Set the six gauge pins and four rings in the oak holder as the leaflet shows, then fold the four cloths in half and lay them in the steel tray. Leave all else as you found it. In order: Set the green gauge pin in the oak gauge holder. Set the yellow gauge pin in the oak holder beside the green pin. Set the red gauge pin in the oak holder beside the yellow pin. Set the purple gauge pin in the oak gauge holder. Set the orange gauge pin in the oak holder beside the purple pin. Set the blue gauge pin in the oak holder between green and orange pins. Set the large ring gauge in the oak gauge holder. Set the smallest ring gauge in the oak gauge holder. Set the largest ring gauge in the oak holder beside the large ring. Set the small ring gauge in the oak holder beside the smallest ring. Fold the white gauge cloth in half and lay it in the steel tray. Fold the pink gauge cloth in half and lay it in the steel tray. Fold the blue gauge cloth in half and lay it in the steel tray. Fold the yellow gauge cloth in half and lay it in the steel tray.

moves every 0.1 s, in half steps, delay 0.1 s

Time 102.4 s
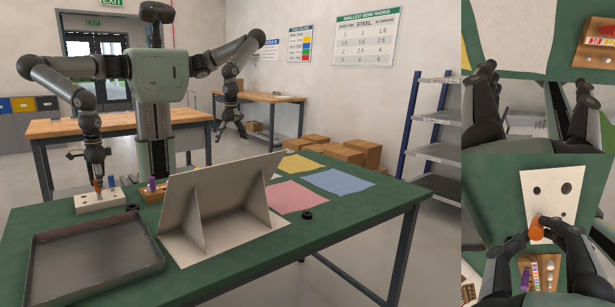C517 R370609506500600500448500586015t500481644i523510646m500514646r477584643e310503532 L498586590500600500414500449126t500576645i523426647m500426647r477426647e530470641

R501478504
R501478504r500497501
R505478505t500509497m500493497r500496501
R513480509r500497501
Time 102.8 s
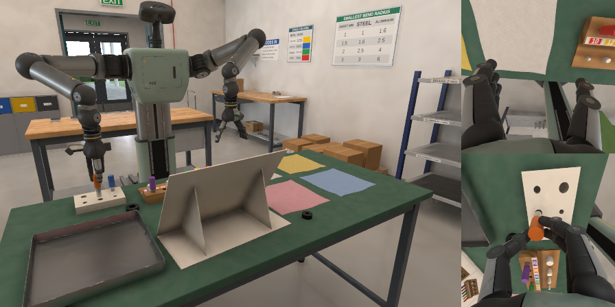C517 R370604506500600500448500586014t500482644i523510646m500514646r477581644e309501533 L498586590500600500414500449126t500576645i523426647m500426647r477426647e530470641

R523480516e518484491
R533480522e525486487
R545482527e533490483
R550490532501500502500
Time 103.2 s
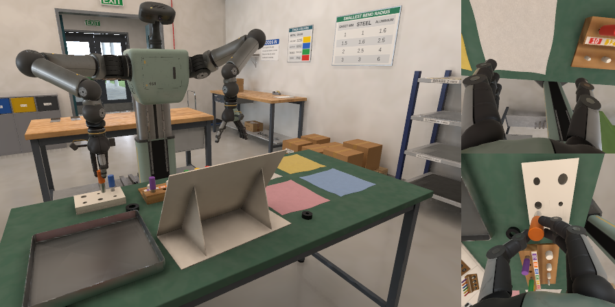C517 R376600509500600499448501586014t500482644i523510646m500514646r477578645e314499531 L498586590500600500414500449126t500576645i523426647m500426647r477426647e530470641

R555494534
R561498539
R565498540
R565496540
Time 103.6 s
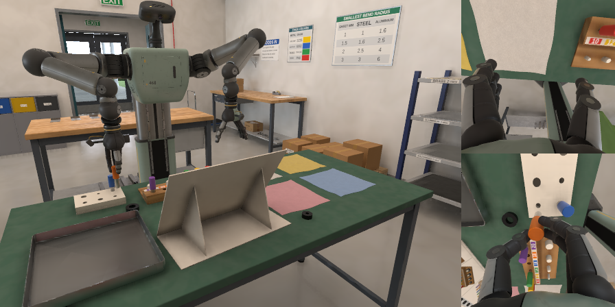C517 R387599515499600500448500586014t500482644i523510646m500514646r477578645e322498527 L498586590500600500414500449126t500576645i523426647m500426647r477426647e530470641

R563498540e570496483
R565498540
R560496535501500502500
R555496532
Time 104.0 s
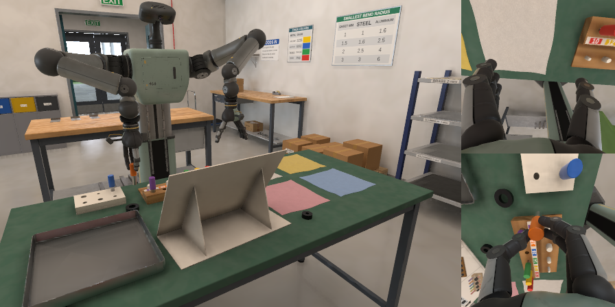C517 R402599524499600499448500586014t500482644i523510646m500514646r477578645e336498523 L498586591500600500414500449126t500576645i523426647m500426647r477426647e530470642

R550498530
R545498527
R539500522
R538500516
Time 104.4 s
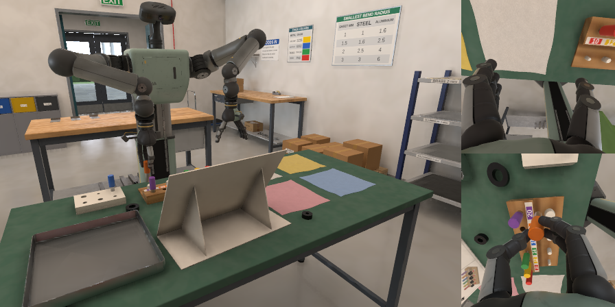C517 R413599530498600500448499586014t500482644i523510646m500514646r477578645e349499521 L498586590500600500414500449126t500576645i523426647m500426647r477426647e530470642

R539502512500500500500e548500501
R539504506501500502500e552488502
R532504497e549482505
R527504492e537488504
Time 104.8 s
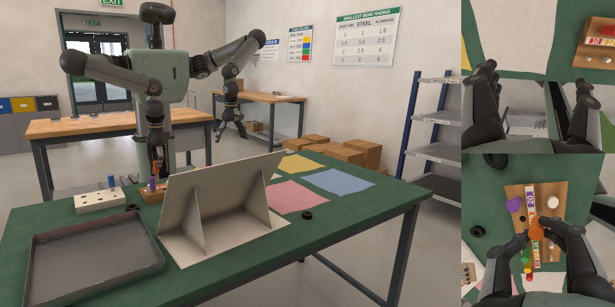C517 R422600532497600500448499586014t500482644i523510646m500514646r477578645e359498522 L498586591500600500414500449126t500576645i523426647m500426647r477426647e530470642

R517506487
R512506482
R510506483
R510506483
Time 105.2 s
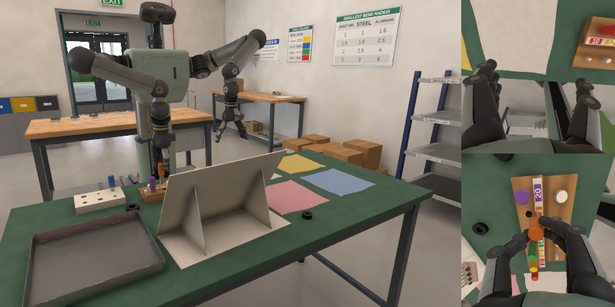C517 R427602529497600500448498586014t500482644i523510646m500514646r477578645e364497522 L499586591500600500414500449126t500576645i523426647m500426647r477426647e530470642

R508504485498500501500
R507502488
R506502492
R503500495
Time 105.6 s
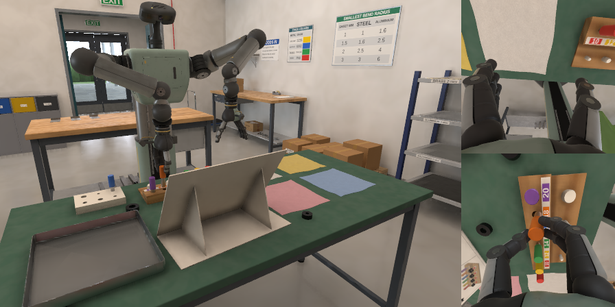C517 R429603525496600499448499586014t500482644i523510646m500514646r477578645e367498522 L498586590500600500414500449126t500576645i523426647m500426647r477426647e530470642

hold
R498498501
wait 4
R496498501i500494498m500492497
hold
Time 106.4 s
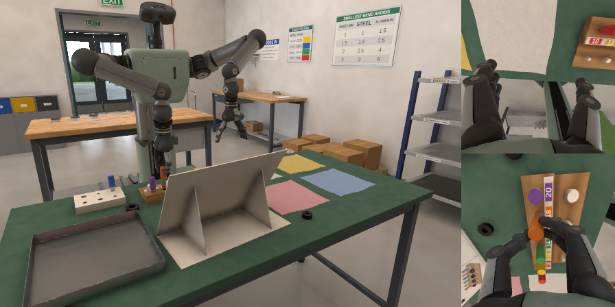C517 R430604525497600499448499586014t500482644i523510646m500514646r477578645e367498522 L498586591500600500414500449126t500576645i523426647m500426647r477426647e530470642

hold
hold
R499498502
R499500502
R499502504498500499500
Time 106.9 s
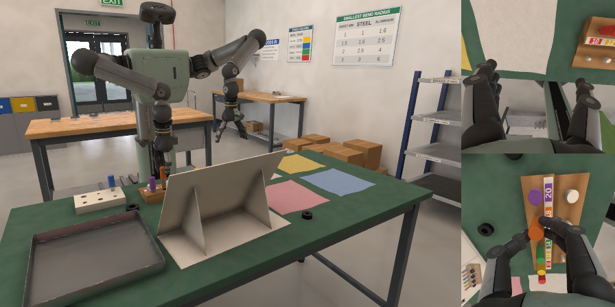C517 R430604525497600499448499586014t500482644i523510646m500514646r477578645e367498522 L498586591500600500414500449126t500576645i523426647m500426647r477426647e530470642

R500502506495500497500
R498502507495500497500
hold
hold
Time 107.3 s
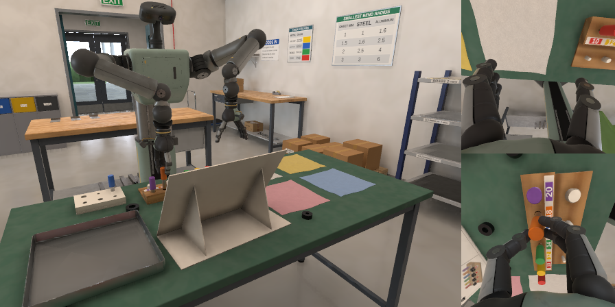C517 R430605525498600496448502586014t500482644i523510646m500514646r477578645e367499522 L498586591500600500414500449126t500576645i523426647m500426647r477426647e530470642

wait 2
R501500502
R501502502
R498504501
R496504501
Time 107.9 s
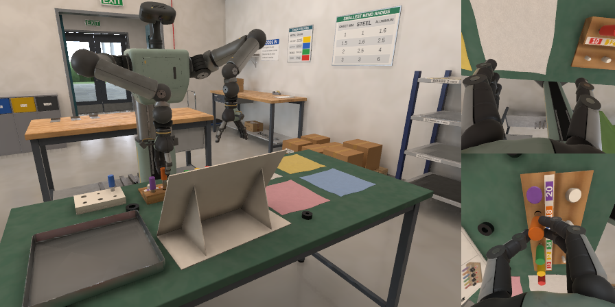C517 R430605525498600496448502586014t500482644i523510646m500514646r477578645e367499522 L498586591500600500414500449126t500576645i523426647m500426647r477426647e530470642

R496504501
R499504502
R499506502
R499506502
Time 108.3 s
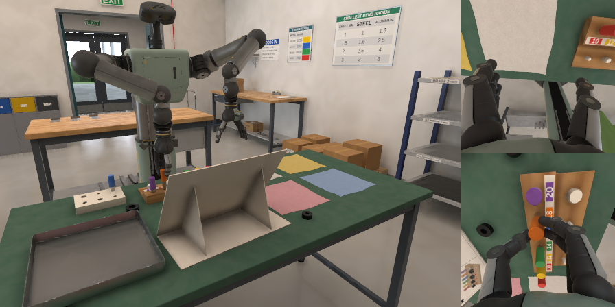C517 R430607525498600497448502586014t500482644i523510646m500514646r477578645e367500522 L498586591500600500414500449126t500576645i523426647m500426647r477426647e530470642

R498506501
R498508501
R499510502
R499512502
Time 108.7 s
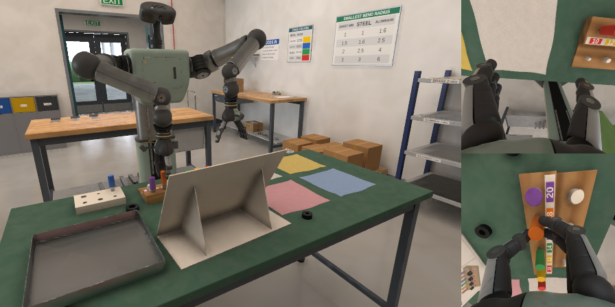C517 R430609525498600496448502586014t500482644i523510646m500514646r477578645e367501522 L498586591500600500414500449126t500576645i523426647m500426647r477426647e530470642

R499512502
R498510501
R498506501
R499504502
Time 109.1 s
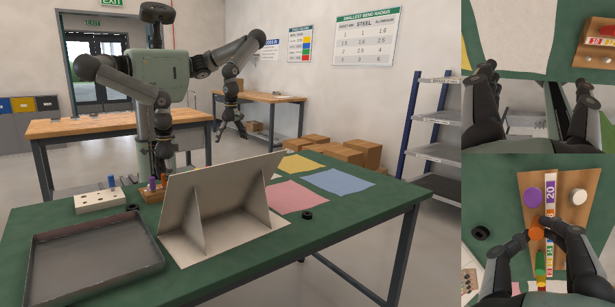C517 R430612525498600496448502586014t500482644i523510646m500514646r477578645e368503522 L498586591500600500414500449126t500576645i523426647m500426647r477426647e530470642

R499502502
hold
hold
R498500501t500505498i500497499m500496499
Rt500499500i500499500m500499500
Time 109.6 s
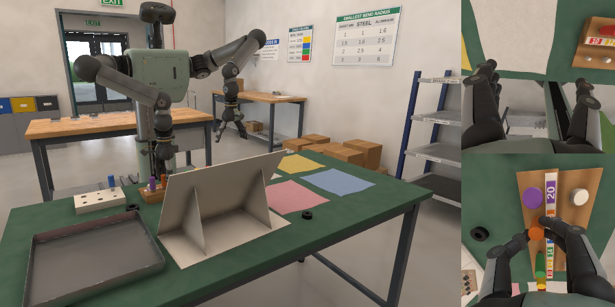C517 R430613525498600496448502586014t500482644i523510646m500514646r477578645e368504522 L498586591500600500414500449126t500576645i523426647m500426647r477426647e530470642

Ri500501500m500501500
hold
Rt500499500i500501500m500501500
Ri500502500m500501500
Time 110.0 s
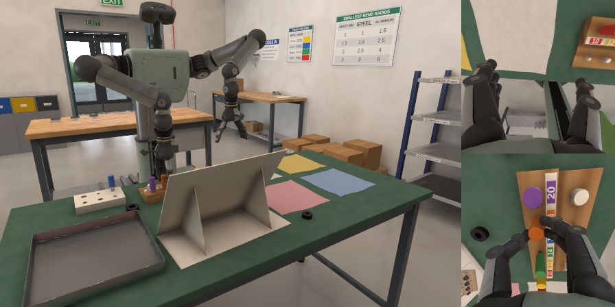C517 R430613525498600496448502586017t500480644i523511647m500515646r477578645e368504522 L498586591500600500414500449126t500576645i523426647m500426647r477426647e530470642

Rt500495500i500506500m500506500r500502499
Rt500490500i500514500m500511500r500512494
R499498502t500489500i500514500r500514492
Rt500493500r500516490
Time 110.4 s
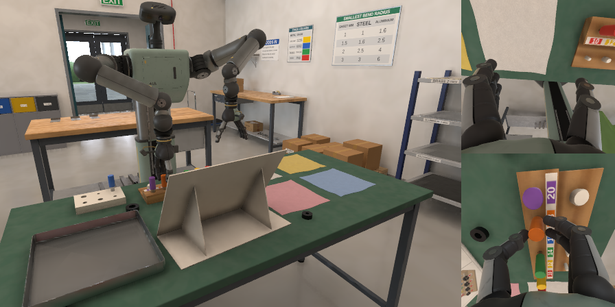C517 R430613525498600496448502586030t500474645i523520647m500522646r477585642e368504522 L498586591500600500414500449126t500576645i523426647m500426647r477426647e530470642

Rt500498500m500503500r500514490
Rt500501500
Rr500506495
hold
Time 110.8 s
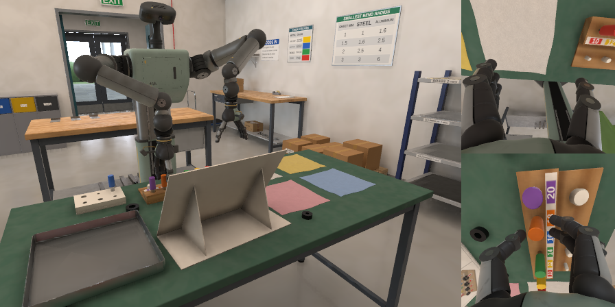C517 R430613525498600496448502586038t500470645i523527647m500527646r477601631e368504522 L498586591500600500414500449126t500576645i523426647m500426647r477426647e530470642

hold
R498494501r500501499
R498488501
R499480502
R499474502
